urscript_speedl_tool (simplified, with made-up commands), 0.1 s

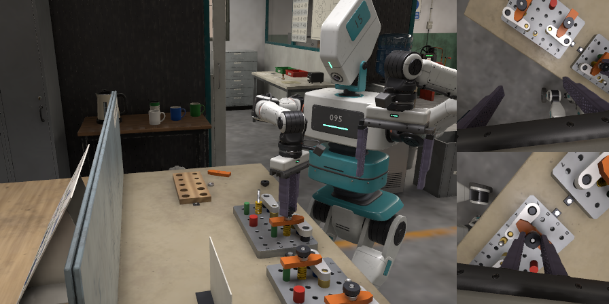R 172 518 1089, 0 100 0, -67 0 -74, 33. L 378 350 910, 0 100 0, -81 0 58, 128. Base. Camera 1476, 0 30 95, 100 0 0

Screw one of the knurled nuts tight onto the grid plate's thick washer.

right: speedl(in_tool([0.002, 0.004, 0.002, -0.01, 0.00, 0.66]), a=5)
right: rq_move(255)
left: speedl(in_tool([0.000, 0.000, 0.000, 0.00, 0.00, 0.00]), a=5)
left: rq_move(0)
set_base([0.000, 0.000, 0.00])
